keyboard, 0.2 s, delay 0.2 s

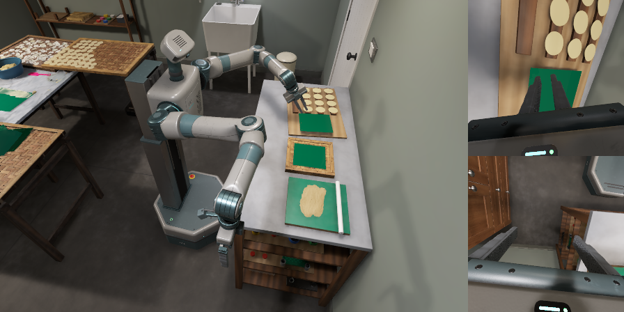R -26 921 440, 0 100 0, 26 0 96, 128. L 411 1029 1366, 50 87 4, 84 -49 22, 22. Base. Camera 1971, -1 72 69, 100 1 0

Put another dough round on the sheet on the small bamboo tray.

L> d5 f10 w23 i2 e5 l2 x6
